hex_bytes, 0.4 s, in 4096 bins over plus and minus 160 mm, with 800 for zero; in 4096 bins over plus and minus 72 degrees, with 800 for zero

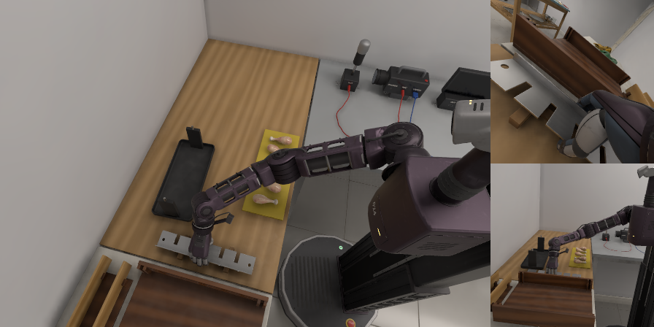R -107 959 238, 9 100 1, -25 3 -97, 36, tips 12 13 104, 18 64 105, 3 60 104, -10 61 102, -23 71 92. Base. Camera 1856, 1 85 52, 100 -1 0

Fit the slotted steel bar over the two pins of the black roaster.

8117FA7B6800800800C298198477E98027E07FA8007D97F48008008007FA7F37FB800800800
